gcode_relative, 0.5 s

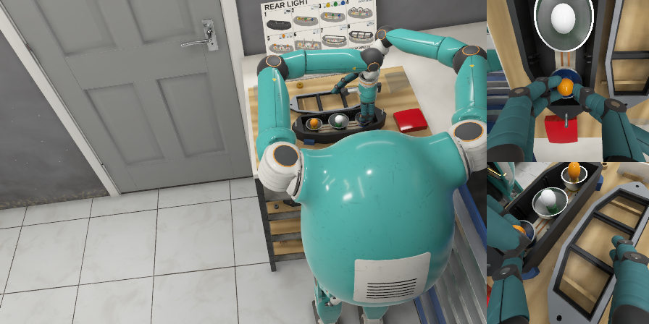R 480 -49 940, -43 52 -74, 79 61 -3, 126, tips 0 -77 145, 12 74 147, -12 74 147. L 397 -73 949, 0 -1 -100, 100 -5 0, 12, tips 0 13 143, 12 -17 146, -12 -14 145. Base. Camera -637 251 2099, 61 7 -79, -5 -99 -12

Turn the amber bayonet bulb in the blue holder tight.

T1 G91 G1 X0.0 Y0.0 Z0.0 A0.0 B0.0 C0.0 S118.2
T1 M100 (thumb) 0.0 1.1 -0.4
T2 G91 G1 X-0.5 Y0.2 Z-0.1 A-0.1 B0.0 C-2.1 S0.0
